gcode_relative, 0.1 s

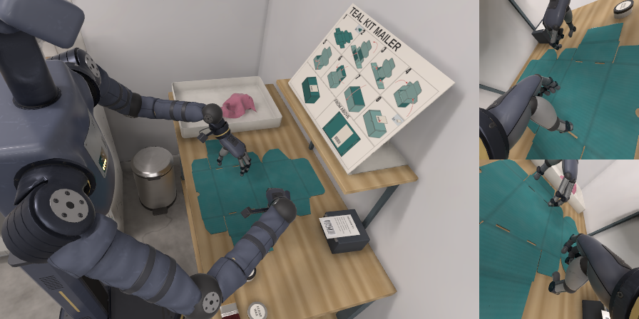R 599 -38 49, 19 7 -98, 21 97 11, 28, tips 16 17 107, 16 77 107, 6 44 74, -10 41 66, -21 39 60. L 504 168 62, -6 -4 -100, -77 64 2, 80, tips 15 0 125, 21 -94 125, 4 -94 125, -12 -95 122, -28 -94 107. Base. Camera 258 -550 920, 24 64 -73, 96 -27 9

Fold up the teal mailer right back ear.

T2 G91 G1 X0.0 Y0.0 Z0.0 A0.0 B0.0 C0.0 S80.0
